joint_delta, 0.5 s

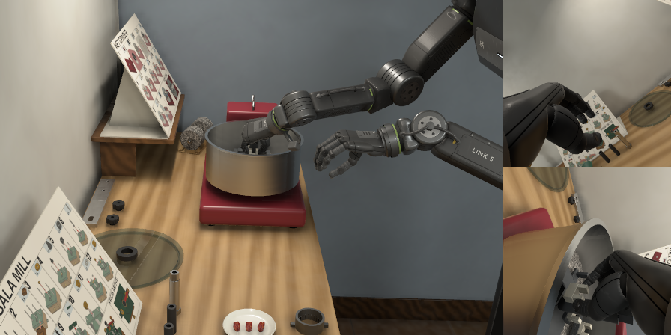R joints 34 -1 -31 57 -32 -69 25, 626 -160 173, 0 -59 -81, 100 0 1, 10, tips 12 23 104, 13 54 106, 5 38 52, -9 36 47, -18 35 43. L joints -10 27 -10 125 -9 -43 35, 501 230 302, 57 0 -82, -82 0 -57, 22, tips 12 -22 104, 18 -57 106, 3 -57 106, -11 -58 102, -23 -59 92. Torso joints 922. Base. Camera 700 1356 795, -4 -91 -40, -100 3 5

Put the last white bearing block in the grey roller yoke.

R476503460489408525596490t502515496i502486496m500500500r500500500l500500500 Li500500500m500500500l499500500 B500500500
